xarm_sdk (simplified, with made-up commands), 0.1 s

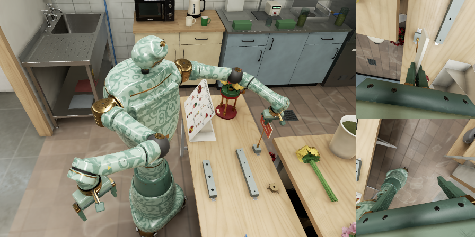R 333 -485 1313, 0 0 -100, 0 -100 0, 110. L 462 562 1069, -18 16 -97, -65 -76 0, 4. Base. Camera 790 -587 2118, -49 52 -70, 72 70 2
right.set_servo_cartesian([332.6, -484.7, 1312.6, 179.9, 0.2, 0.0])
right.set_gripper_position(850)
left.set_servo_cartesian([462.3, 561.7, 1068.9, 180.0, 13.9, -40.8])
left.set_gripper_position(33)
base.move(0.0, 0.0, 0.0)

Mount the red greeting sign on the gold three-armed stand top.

right.set_servo_cartesian([332.5, -484.9, 1312.6, 180.0, 0.2, 0.0])
left.set_servo_cartesian([460.9, 563.0, 1096.4, 179.9, 13.8, -40.8])
left.set_gripper_position(2)
